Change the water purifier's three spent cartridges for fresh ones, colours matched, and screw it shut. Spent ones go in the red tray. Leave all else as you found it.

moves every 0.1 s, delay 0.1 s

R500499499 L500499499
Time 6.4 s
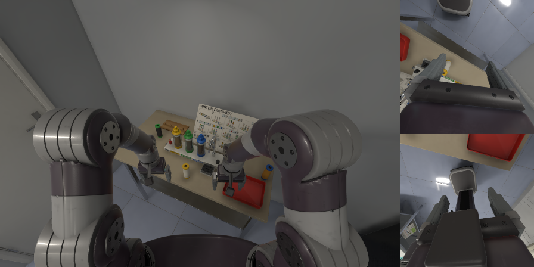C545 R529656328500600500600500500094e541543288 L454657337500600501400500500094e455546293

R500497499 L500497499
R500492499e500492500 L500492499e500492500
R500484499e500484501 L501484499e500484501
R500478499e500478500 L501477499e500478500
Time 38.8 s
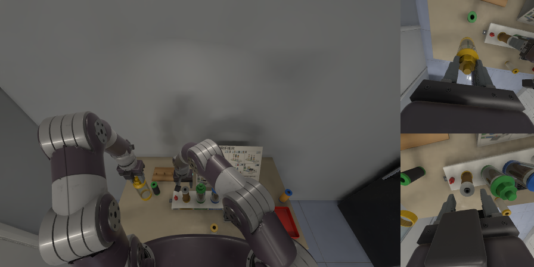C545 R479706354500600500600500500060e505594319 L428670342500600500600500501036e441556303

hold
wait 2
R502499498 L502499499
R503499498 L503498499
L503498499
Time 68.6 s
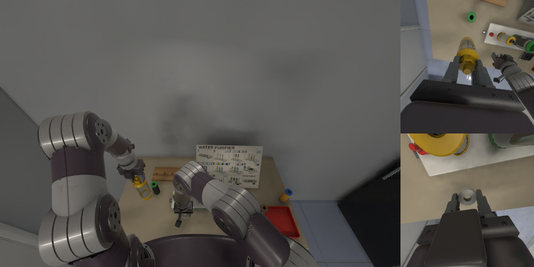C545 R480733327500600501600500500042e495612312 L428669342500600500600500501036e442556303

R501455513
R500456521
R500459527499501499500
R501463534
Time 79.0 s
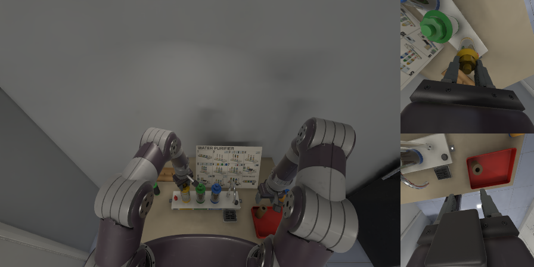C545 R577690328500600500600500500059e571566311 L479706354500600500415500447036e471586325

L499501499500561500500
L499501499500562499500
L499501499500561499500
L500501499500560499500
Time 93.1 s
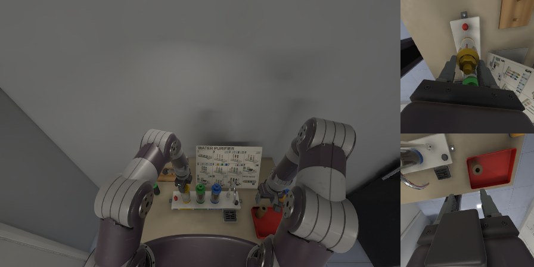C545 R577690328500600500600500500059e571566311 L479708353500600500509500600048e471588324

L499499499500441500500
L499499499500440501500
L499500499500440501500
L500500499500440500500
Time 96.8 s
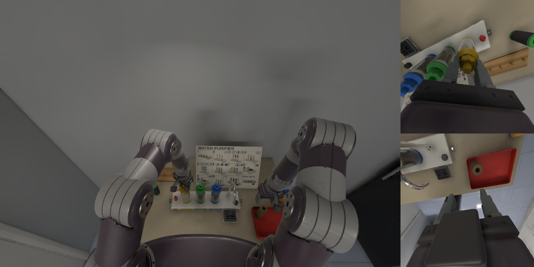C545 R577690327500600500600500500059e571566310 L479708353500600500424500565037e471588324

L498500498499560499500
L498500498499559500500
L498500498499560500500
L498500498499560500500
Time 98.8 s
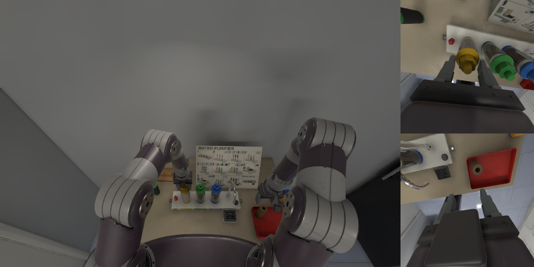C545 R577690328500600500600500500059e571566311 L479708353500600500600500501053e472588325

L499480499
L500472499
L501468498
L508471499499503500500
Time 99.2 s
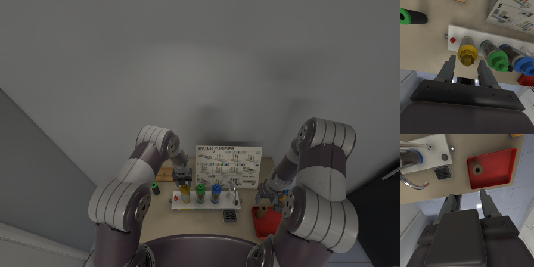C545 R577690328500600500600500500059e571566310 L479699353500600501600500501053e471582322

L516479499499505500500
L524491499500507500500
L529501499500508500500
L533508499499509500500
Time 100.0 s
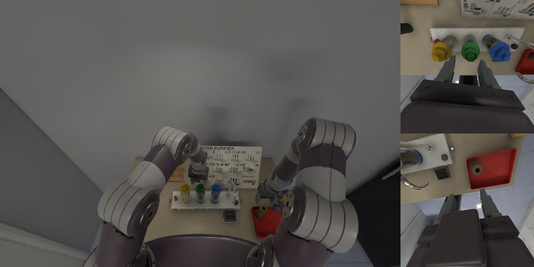C545 R577690328500600500600500500059e570566311 L499696354499600499598501480053e482581318

hold
hold
hold
L499507499
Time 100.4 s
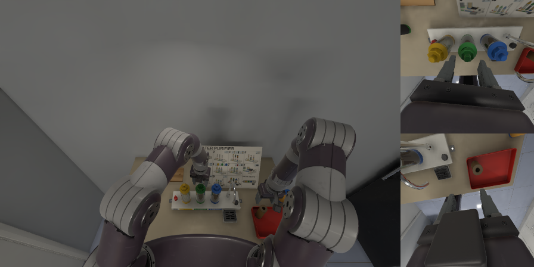C545 R577690328500600500600500500059e571566311 L501696354500600500598500480053e484582318

L499515499
L499521499
L499522500501501500500
L499519499
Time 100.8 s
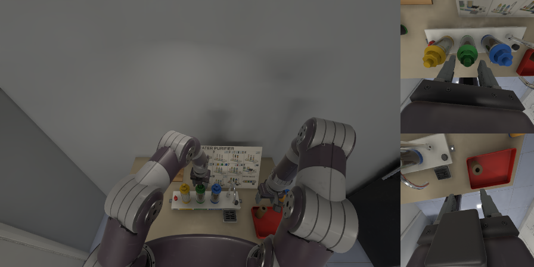C545 R577690328500600500600500500059e570566311 L501703354500600499598500479053e485586320

L499513499
L499506499
hold
hold
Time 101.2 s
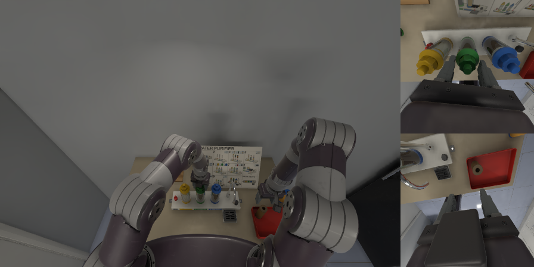C545 R577690328500600500600500500059e571566311 L501708354500600500598500479053e486591322

L499499499500500500460
L499499499500500500460
L499499499500500500460
L499499499500500500490
L499499499500496500490
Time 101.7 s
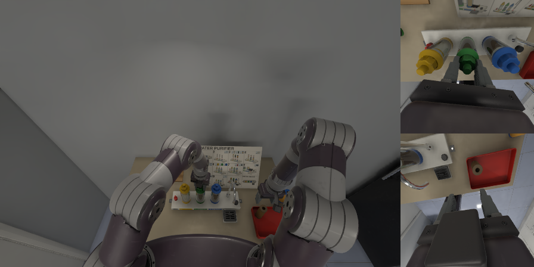C545 R577690328500600500600500500059e570566311 L501708354500600500598500479036e485591322

L499499499500475500490
L499499499500452500500
L499499499500441500500
L499499499500440500500
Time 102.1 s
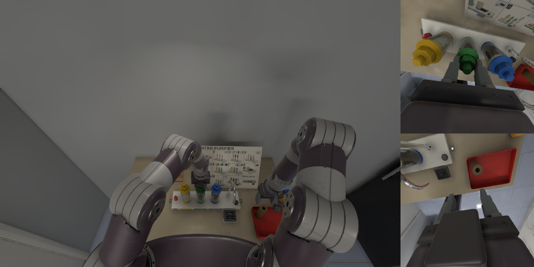C545 R577690328500600500600500500059e571566311 L501708354500600500599500514036e486591322

L499499499500440501500
L499499499500439501500
L499499499500440501500
L499499499500440501500
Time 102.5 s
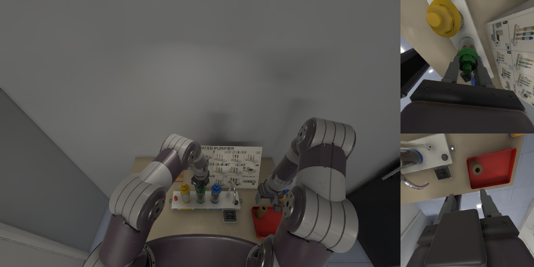C545 R577690328500600500600500500059e571566311 L501708354501600500551499586036e485591322

L499499499499440501500
L499499499499439501500
L499499499499440501500
L499499499499440501500
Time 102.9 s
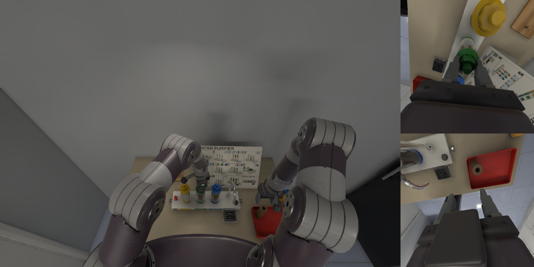C545 R577690328500600500600500500059e571566311 L501708354500600501465499594036e485591322

L499499499499440501500
L499499499499440501500
L499499499499440501500
L499499499499440500500
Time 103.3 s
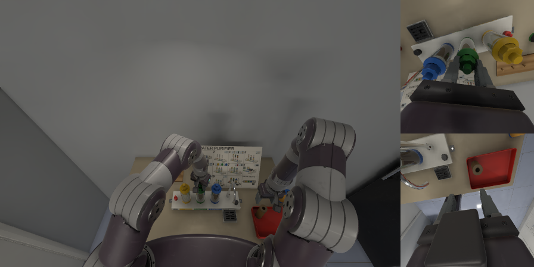C545 R577690328500600500600500500059e571566311 L501708354500600501405500532036e486591322

L499499499499439500500
L499499499499440501500
L499499499499440500500
L498499499499439500500
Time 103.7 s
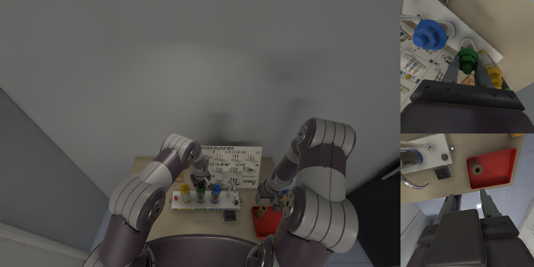C545 R577690328500600500600500500059e571566311 L501708354500600501415501447036e486591322

L499499499499440501500
L499499499499440501500
L498499499499440500500
L498499499499440500500
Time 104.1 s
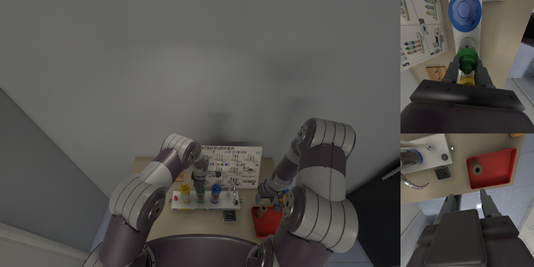C545 R577690328500600500600500500059e571566311 L501708354500600501488501401036e486591322

L499499499499440500500
L499499499499444500500
L499499499499464500500
L499499499499486500500
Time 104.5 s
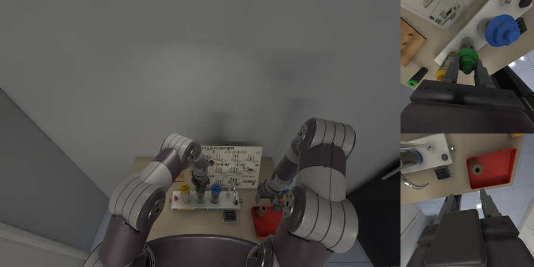C545 R577690328500600500600500500059e570566311 L501708354500600501568501427036e485590322

hold
hold
L498499499499500500513
hold
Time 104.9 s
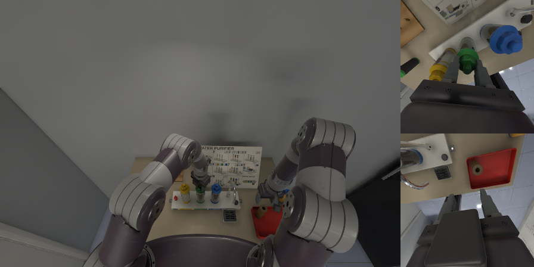C545 R577690328500600500600500500059e571566311 L501708354500600501577500436036e486590322

hold
hold
L499500498500505500500
L499499498500525500500
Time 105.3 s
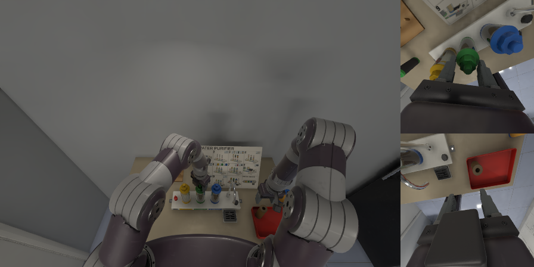C545 R577690328500600500600500500059e571566310 L501708354500600500577500436049e485590322

L499499498500547500500
L499499499500558499500
L499500499500561499500
L499499499500561499500
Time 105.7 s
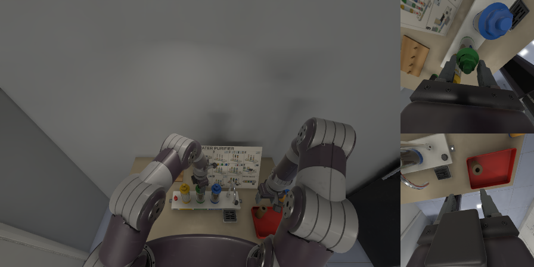C545 R577690328500600500600500500059e570566311 L501708354500600500529500404049e485590322

L499499499500560499500
L499499499500561500500
L499499499500561500500
L499499499500561499500
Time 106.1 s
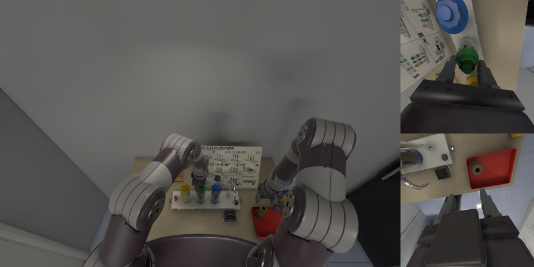C545 R577690328500600500600500500059e571566311 L501708354500600500443500418049e486590322

L499499499500560499500
L499499499500560500500
L499499499500560500500
L499499499500561500500
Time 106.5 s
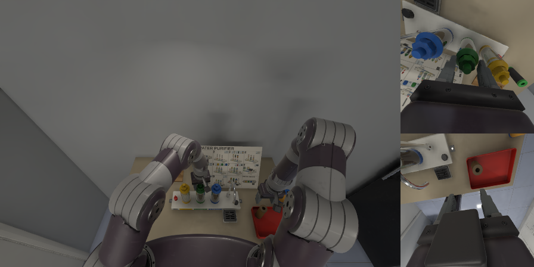C545 R577690328500600500600500500059e571566311 L501708354500600500400500493049e485590322

L499499499500561499500
L499499499500560499500
L499499499500560500500
L499499499500561500500
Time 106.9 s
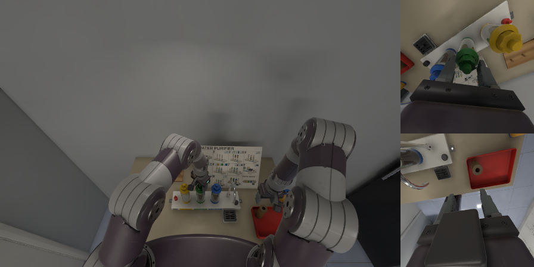C545 R577690328500600500600500500059e571566311 L501708354500600500432500574049e485590322

L499499499500560500500
L499500499500560499500
L499500499500556499500
L499499499500536500500
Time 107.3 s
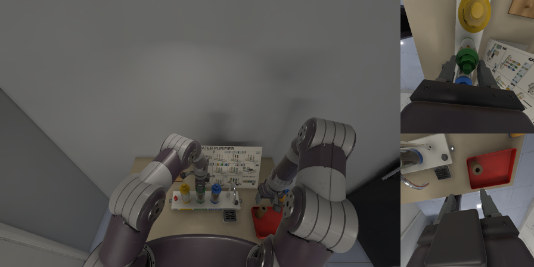C545 R577690328500600500600500500059e571566311 L501708354500600500526500597049e485591322

L499499499500513500460
L499499499500502500460
L499499499501500500460
L499499499501500500490
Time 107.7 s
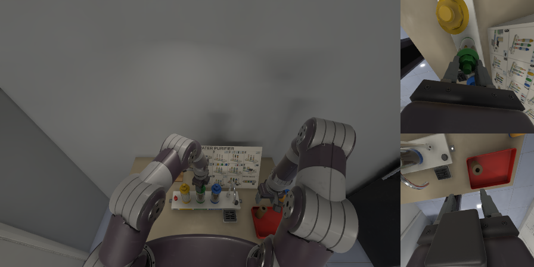C545 R577690328500600500600500500059e571566311 L501708354500600500546500589037e485591322

L499499499500495500490
L499499499501475500490
L499499499501452500500
L499499499501441500500
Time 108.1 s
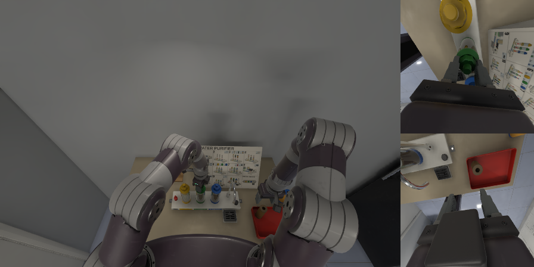C545 R577690328500600500600500500059e571566311 L501708354500600500532500595037e486591322

L499499499501440501500
L499499499500440501500
L499499499500440501500
L499499499500440501500
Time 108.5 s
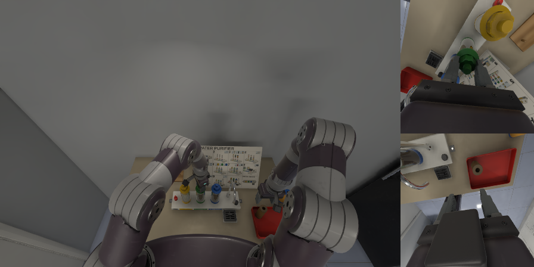C545 R577690328500600500600500500059e571566311 L501708354501600500447500585037e485590322

L498499499500440501500
L498499499500439501500
L498499499500439502500
L498499499499440502500
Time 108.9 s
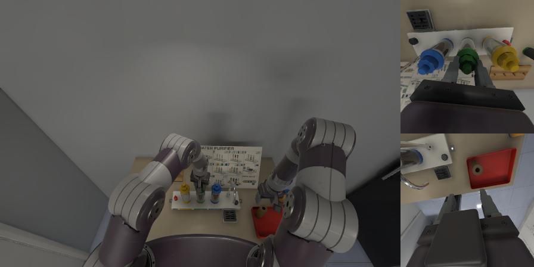C545 R577690328500600500600500500059e570566311 L501708354501600500401501512037e485590322

L498499499499440502500
L498499499499439502500
L498499499499440501500
L498499499499439501500
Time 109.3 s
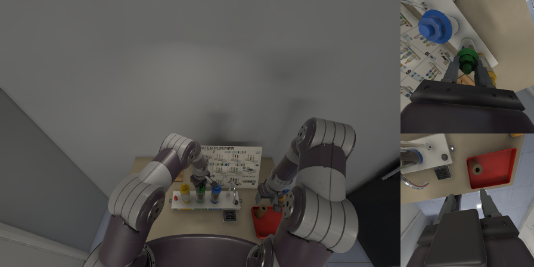C545 R577690328500600500600500500059e570566311 L501707354501600501428501430037e485590322

L498499499499439501500
L498499499498439501500
L498499499498440501500
L498499499498440501500
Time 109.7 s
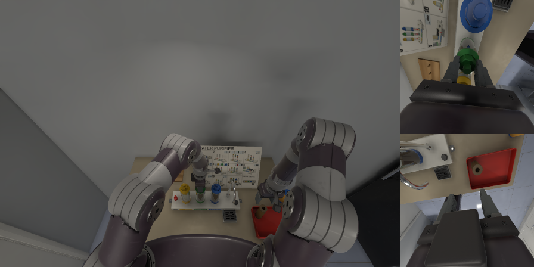C545 R577690328500600500600500500059e570566311 L501707354500600502511501401037e485590322

L499499499498444500500
L499499499498464500500
L499499499499487500500
hold
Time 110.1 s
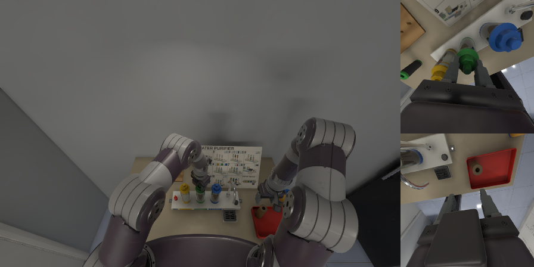C545 R577690328500600500600500500059e570566311 L501707354500600501575501434037e485590322

hold
L498499499499500500512
hold
hold
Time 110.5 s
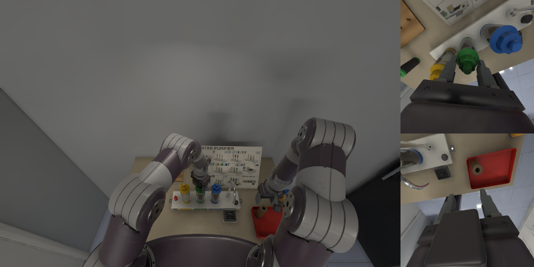C545 R577690328500600500600500500059e570566311 L501707354500600501577501436049e485590321

hold
L500499498500504499500
L500499498500525499500
L499499499500548500500
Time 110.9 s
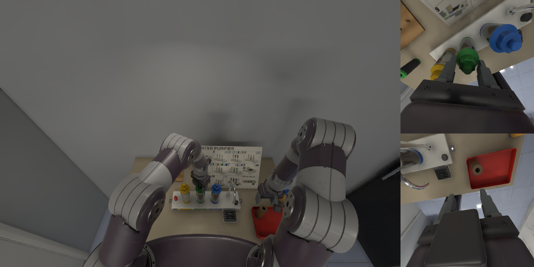C545 R577690328500600500600500500059e571566311 L501707354500600500572500431049e485590321

L499499499500559500500
L499499499500560499500
L499500499500561499500
L499500499500560500500
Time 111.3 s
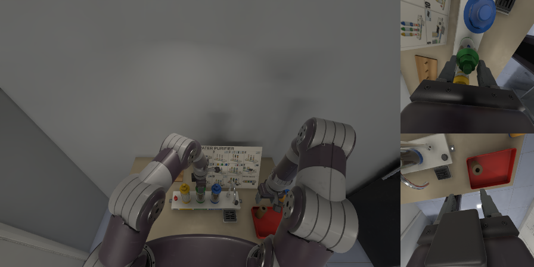C545 R577690328500600500600500500059e570566311 L501707354500600500495500400049e485590321

L499499499500560500500
L499499499499560499500
L499499499499560499500
L499499499500561499500
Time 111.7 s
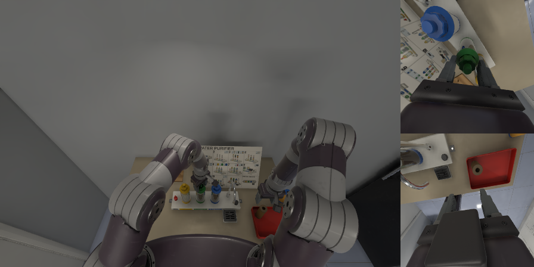C545 R577690328500600500600500500059e571566311 L501707354500600500419500441049e485590322

L498499499501561499500
L498499499500561500500
L499499499500561500500
L500499499500561499500
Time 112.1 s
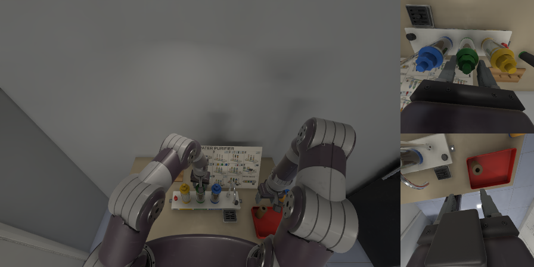C545 R577690328500600500600500500059e571566311 L501707354500600500404500527049e485590321

L499499499500560499500
L499499499500560500500
L499499499500561500500
L499499499500560499500
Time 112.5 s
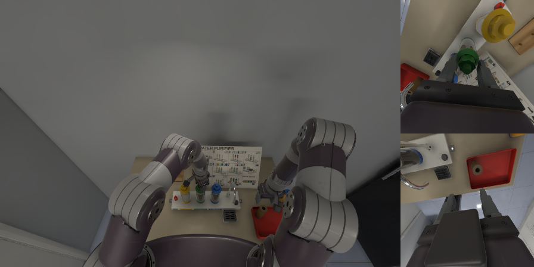C545 R577690328500600500600500500059e571566311 L501707354500600500461500592049e485590321

L499499499500560499500
L499499499500556499500
L499499499501536500500
L498499499501514500460
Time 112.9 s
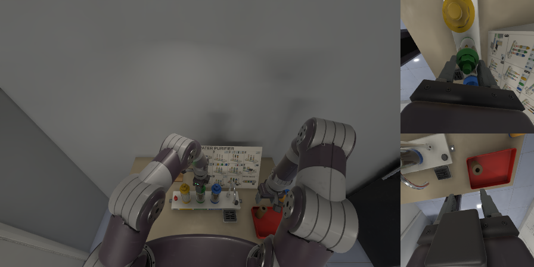C545 R577690328500600500600500500059e571566311 L501707354500600500541500591049e485590321

L499499499500502500460
L499499499500499500463
hold
L499499499500495500500
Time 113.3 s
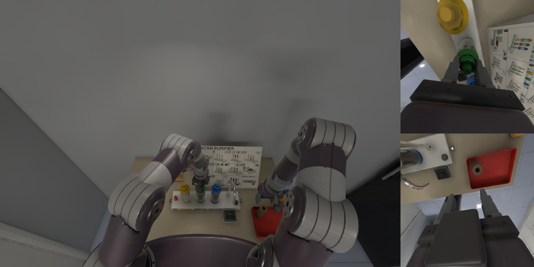C545 R577690328500600500600500500059e571566311 L501707354500600500546500589036e485590321

L499499499500475500500
L499499499500453500500
L499499499500442500500
L499499499500440500500
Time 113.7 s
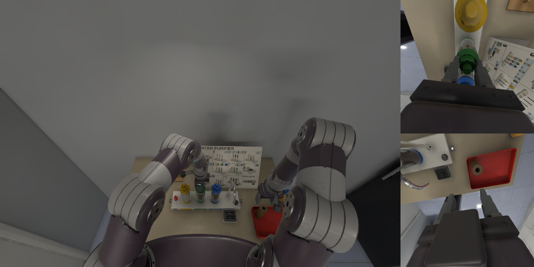C545 R577690328500600500600500500059e571566311 L501707354500600500490500600036e485590321

L499499499500439501500
L499499499500440501500
L499499499500439501500
L499499499500440501500
